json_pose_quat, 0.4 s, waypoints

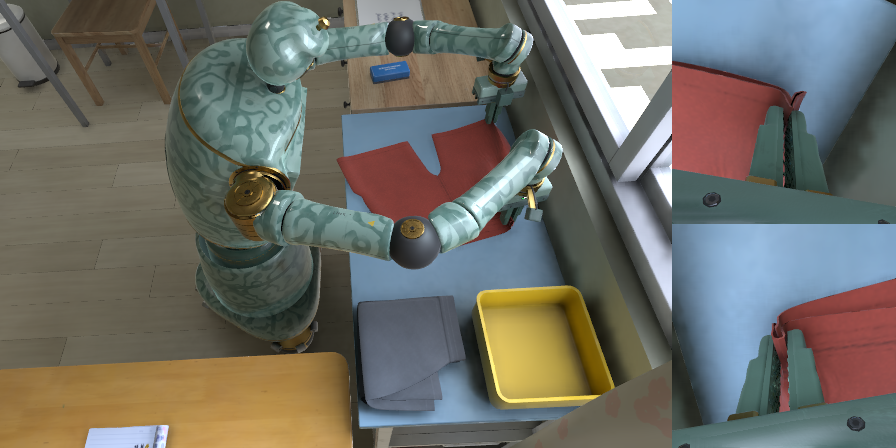R 687 -173 827, 2 0 -100, -97 -25 -2, 8. L 692 121 846, 2 -1 -100, 98 18 2, 4. Base. Camera 370 -754 1695, -6 55 -83, 100 2 -6
{"right": {"position": [0.687, -0.173, 0.827], "rotation": [0.006, -0.791, 0.612, -0.008], "gripper": 0.008}, "left": {"position": [0.692, 0.121, 0.846], "rotation": [0.012, 0.640, 0.768, 0.004], "gripper": 0.004}, "base": [0.000, 0.000, 0.000]}

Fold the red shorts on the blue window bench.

{"right": {"position": [0.683, -0.175, 0.843], "rotation": [0.021, -0.793, 0.609, -0.017], "gripper": 0.005}, "left": {"position": [0.683, 0.116, 0.881], "rotation": [0.003, 0.643, 0.766, -0.005], "gripper": 0.001}}
